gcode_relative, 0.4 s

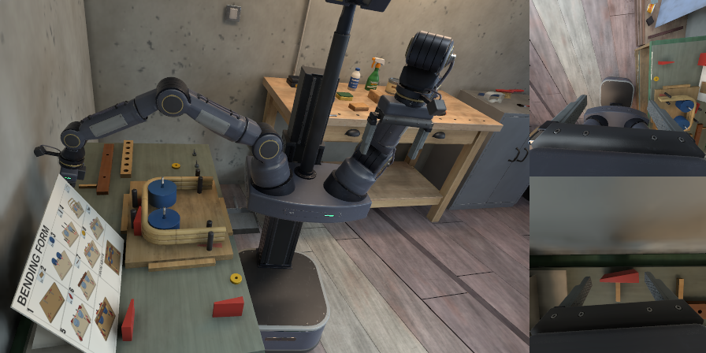R 153 -833 829, 7 -25 -97, -97 -25 -1, 96. L 446 21 1259, 0 0 -100, 0 -100 0, 110. Base. Camera 1125 -388 1601, -83 16 -54, 9 98 16

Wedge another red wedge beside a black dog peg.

T1 G91 G1 X0.4 Y-10.1 Z-34.8 A-0.1 B0.2 C0.0 S96.3
